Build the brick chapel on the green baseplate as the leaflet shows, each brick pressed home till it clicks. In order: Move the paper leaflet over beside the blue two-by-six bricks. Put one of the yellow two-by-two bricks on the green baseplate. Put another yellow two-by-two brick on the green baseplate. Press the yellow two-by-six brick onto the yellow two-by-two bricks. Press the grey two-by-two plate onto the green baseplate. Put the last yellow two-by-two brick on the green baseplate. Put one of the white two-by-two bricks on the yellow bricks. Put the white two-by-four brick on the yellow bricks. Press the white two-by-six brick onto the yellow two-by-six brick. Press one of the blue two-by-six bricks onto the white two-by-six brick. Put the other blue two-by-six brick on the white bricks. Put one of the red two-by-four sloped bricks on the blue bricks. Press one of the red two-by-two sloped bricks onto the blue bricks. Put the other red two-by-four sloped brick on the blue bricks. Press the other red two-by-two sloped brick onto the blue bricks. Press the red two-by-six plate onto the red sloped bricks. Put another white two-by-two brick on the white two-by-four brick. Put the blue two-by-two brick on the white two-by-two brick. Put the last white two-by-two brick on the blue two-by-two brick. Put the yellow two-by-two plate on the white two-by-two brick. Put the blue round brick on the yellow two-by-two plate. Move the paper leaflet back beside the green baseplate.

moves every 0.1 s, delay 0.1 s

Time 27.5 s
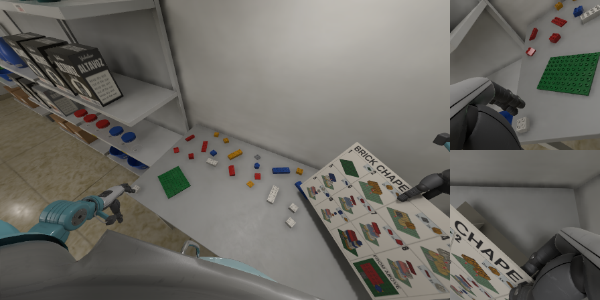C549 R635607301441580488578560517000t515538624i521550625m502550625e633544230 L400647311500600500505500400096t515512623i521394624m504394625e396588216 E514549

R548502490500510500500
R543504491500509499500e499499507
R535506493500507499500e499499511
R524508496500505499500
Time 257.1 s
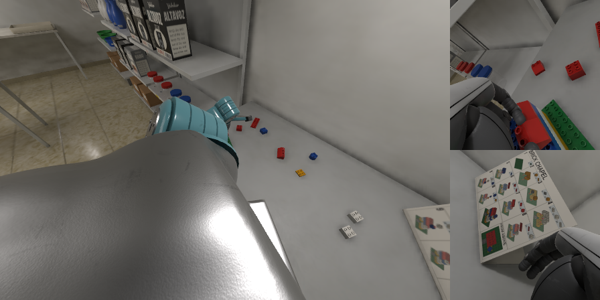C549 R612586182500600500587500549050t515514624i521580625m504579625e549540110 L497620388500600500525500403016t517475607i518433608m506455563e443591326 E578549

L498508500498500498500
L499511500
L500510500
L500508501
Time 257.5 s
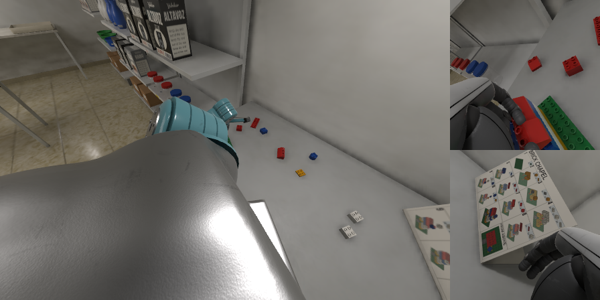C549 R612586182500600500587500549050t515514624i521580625m504579625e549540110 L497623388502600497525497403016t517475607i518433608m506455563e443591324 E578549

L500506501
L500504500
hold
hold
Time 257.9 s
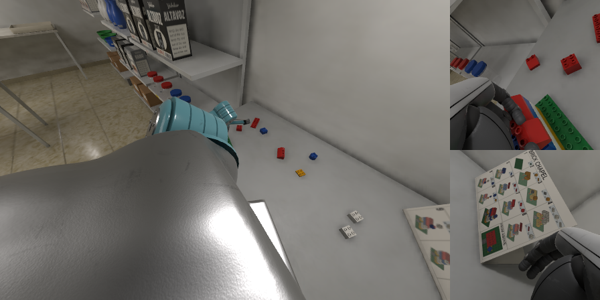C549 R612586182500600500587500549050t515514624i521580625m504579625e549540110 L497625388502600498525497403016t517475607i518433608m506455563e443592324 E578549

Lt500496498i500507497
L500500500t500499499i500502499
Lt500501500i500499500
Lt500502500i501498500
Lt499503500i500498500
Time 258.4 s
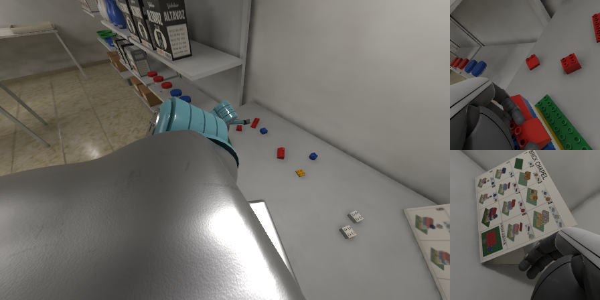C549 R612586182500600500587500549050t515514624i521580625m504579625e549540110 L497625388502600498525497403016t518475607i518433608m506455563e443592324 E578549

Lt499503500i500498500
L500498500t499505500i499494500m500501502
L500497500t500502500m500501506
L500496500m500502507
